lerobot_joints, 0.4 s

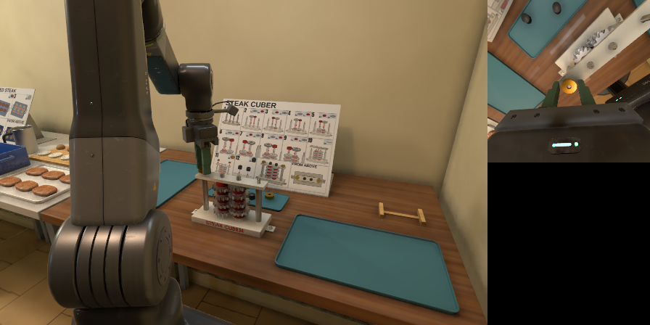R joints -25 24 98 0 58 -117, 458 115 149, 0 0 -100, -62 -78 0, 36. Torso joints 414. Base. Camera -153 -271 443, 85 37 -37, 40 -92 -1
{"j1.pos": -25.1, "j2.pos": 24.2, "j3.pos": 98.1, "j4.pos": 0.1, "j5.pos": 57.6, "j6.pos": -116.5, "grip.pos": 33, "t1.pos": 414.3, "forward.pos": 0.0, "left.pos": 0.0, "turn_left.pos": 0.0}

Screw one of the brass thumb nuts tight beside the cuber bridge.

{"j1.pos": -25.2, "j2.pos": 24.2, "j3.pos": 98.2, "j4.pos": -0.1, "j5.pos": 57.6, "j6.pos": -150.7, "grip.pos": 16, "t1.pos": 414.3, "forward.pos": 0.0, "left.pos": 0.0, "turn_left.pos": 0.0}
